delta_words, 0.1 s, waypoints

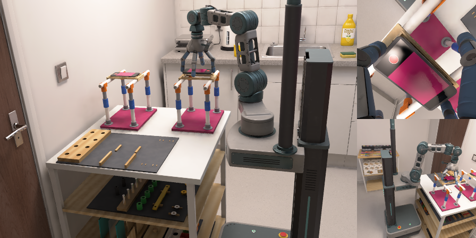R 74 484 1849, -1 100 0, -96 -1 28, 142, tips 0 -79 158, 98 0 156, 0 82 159, -109 0 150. Base. Camera 1578, -2 38 93, 100 6 0

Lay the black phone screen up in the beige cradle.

R down 4 away 2 tipaway 2 tipright 2 close 15t500520502i500500500m500467502r500500500 B500500500
